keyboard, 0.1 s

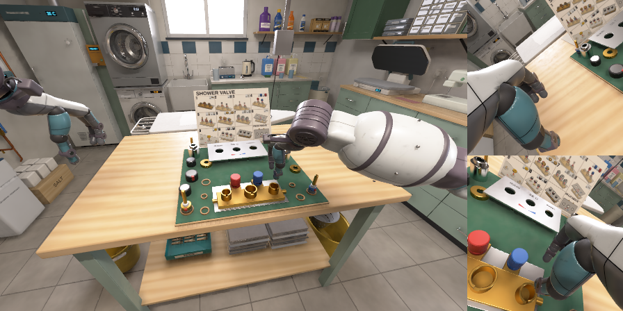R 145 378 491, -1 100 0, -7 0 100, 20, tips 22 30 153, 23 85 155, 9 55 93. L -412 246 419, 1 100 1, 0 1 -100, 75, tips 21 -11 154, 30 -105 155, 6 -106 154. Base. Head -10 33. Camera 482, 0 55 84, 100 0 0

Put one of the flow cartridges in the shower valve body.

R> d23 r4 s4 q3 x3 thumb 1 2 0 index 0 -4 -1
